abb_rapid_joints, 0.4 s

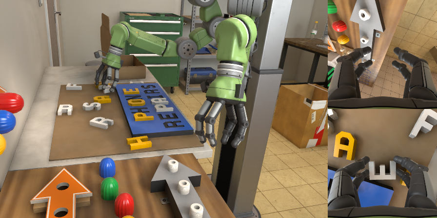R joints 1 -30 73 67 153 109 -145, 520 -171 860, 34 13 -93, 35 -94 0, 53, tips 18 -36 147, 18 33 146, -18 41 147, -18 -41 147. L joints 58 -25 73 82 126 139 83, 306 560 963, 18 31 -93, -95 -20 -25, 50, tips 18 33 147, 18 -33 147, -18 -33 147, -18 33 146. Torso joints 685. Base. Camera 610 1105 1292, -26 -88 -39, -96 26 6
T_ROB_R: MoveAbsJ [1.1,-30.5,72.8,67.4,152.7,109.2,-145.2], vmax, fine, tool0;
T_ROB_R: g_MoveTo 53.4;
T_ROB_R: Set_thumb [18.4,-36.2,146.5];
T_ROB_R: Set_index [18.4,33.2,146.3];
T_ROB_R: Set_middle [-18.4,40.6,146.9];
T_ROB_R: Set_ring [-18.4,-40.6,146.9];
T_ROB_L: MoveAbsJ [57.7,-25.2,72.8,81.7,126.2,138.6,83.1], vmax, fine, tool0;
T_ROB_L: g_MoveTo 50.1;
T_ROB_L: Set_thumb [18.4,32.9,146.8];
T_ROB_L: Set_index [18.4,-33.2,146.6];
T_ROB_L: Set_middle [-18.4,-32.7,146.6];
T_ROB_L: Set_ring [-18.4,32.9,146.4];
Set_torso [684.6];
Set_base [0.0,0.0,0.0];

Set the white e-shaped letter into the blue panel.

T_ROB_R: MoveAbsJ [-8.9,-35.6,77.2,74.2,140.9,116.0,-127.1], vmax, fine, tool0;
T_ROB_R: g_MoveTo 61.0;
T_ROB_R: Set_thumb [18.4,-39.1,146.8];
T_ROB_R: Set_index [18.4,38.5,146.7];
T_ROB_R: Set_middle [-18.4,38.3,146.9];
T_ROB_R: Set_ring [-18.4,-38.3,146.9];
T_ROB_L: MoveAbsJ [57.8,-25.2,72.8,81.7,126.3,138.6,83.1], vmax, fine, tool0;
T_ROB_L: g_MoveTo 50.6;
T_ROB_L: Set_thumb [18.4,33.0,146.8];
T_ROB_L: Set_index [18.4,-33.7,146.5];
T_ROB_L: Set_middle [-18.4,-33.0,146.7];
T_ROB_L: Set_ring [-18.4,32.7,146.9];
